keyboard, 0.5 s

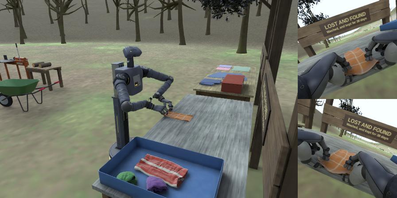R 143 795 1757, 55 82 13, 79 -46 -41, 20, tips 15 28 125, 24 64 125, 7 63 126, -10 40 66, -22 39 60. L 189 796 1841, 20 83 -53, -79 46 41, 18, tips 15 -29 125, 24 -61 126, 6 -62 126, -10 -40 66, -21 -39 59. Base. Camera 1616, -1 34 94, 100 2 0

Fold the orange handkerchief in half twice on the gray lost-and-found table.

R> r5 x20 thumb 0 9 0 index 0 -9 0 middle 0 -10 0 L> d1 r4 x18 thumb 0 -9 0 index 0 11 -1 middle 0 9 0
